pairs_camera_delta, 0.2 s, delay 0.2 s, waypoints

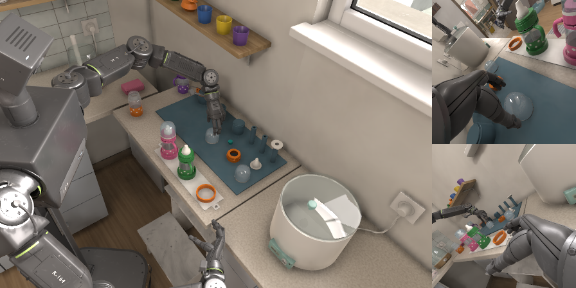R -40 272 1039, -61 -49 62, 79 -41 45, 76, tips 13 -5 105, 18 83 105, 3 84 105, -10 84 102, -24 84 88. L -14 -74 1387, -6 70 72, -39 -68 63, 71, tips 13 2 105, 20 -81 105, 5 -81 105, -8 -34 56, -18 -33 50. Base. Camera 1028, 5 -69 -72

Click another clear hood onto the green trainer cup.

R: position x=-1 y=+1 z=+0 grip=-1 thumb thumb_x=+0 thumb_y=+0 thumb_z=+0 middle middle_x=+0 middle_y=+1 middle_z=+0 ring ring_x=+0 ring_y=+0 ring_z=+0 little little_x=+0 little_y=+0 little_z=+0 | L: position x=-1 y=+14 z=+14 rotation rx=+0.1 ry=+0.4 rz=-0.2 grip=-1 thumb thumb_x=+1 thumb_y=+0 thumb_z=+0 index index_x=-1 index_y=+0 index_z=+0 middle middle_x=+0 middle_y=+0 middle_z=+0 ring ring_x=+0 ring_y=+0 ring_z=+0 little little_x=+0 little_y=+0 little_z=+0 | base forward=+0 left=+0 turn_left=-0.1
